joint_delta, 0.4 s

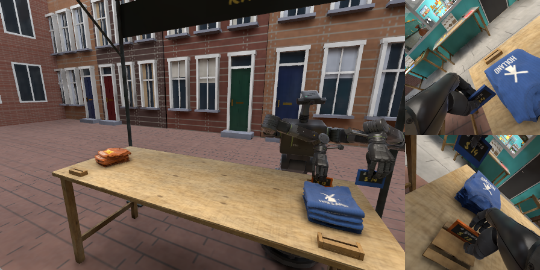R joints 119 4 -105 111 69 -84 114, 436 67 72, 0 0 -100, 100 -8 0, 37, tips 15 21 124, 21 73 125, 4 73 125, -13 74 122, -28 76 110. L joints 107 39 -77 85 70 -80 41, 635 197 197, 0 0 -100, -100 8 0, 0, tips 16 -38 125, 23 -53 127, 4 -53 125, -12 -51 121, -26 -49 109. Torso joints 183. Base. Camera 1583 -240 545, -92 -33 -22, -34 94 0

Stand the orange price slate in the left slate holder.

R490497492503487502510499t500501500i500499500m500499500r500499500l500499500 L500500500500500500500499t498474489i496519492m500503498r500503499l501501499 B500500500
